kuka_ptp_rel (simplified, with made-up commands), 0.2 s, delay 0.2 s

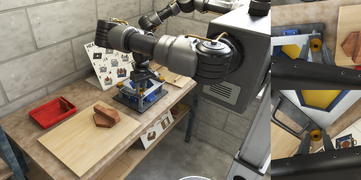R joints 99 -1 -140 65 -46 27 -166, 626 -118 131, 1 0 -100, 52 85 0, 31. L joints 90 9 -111 101 -70 -4 166, 468 76 130, 1 1 -100, 25 97 1, 31. Torso joints 860. Camera -144 808 786, 55 -62 -57, -74 -67 1

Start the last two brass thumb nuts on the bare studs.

R: PTP_REL {A1 0.04, A2 0.16, A3 0.08, A4 0.40, A5 0.04, A6 -0.35, A7 0.13}
R: GRIP(0.1)
L: PTP_REL {A1 0.08, A2 0.05, A3 0.05, A4 0.36, A5 -0.08, A6 -0.12, A7 0.30}
L: GRIP(0.1)
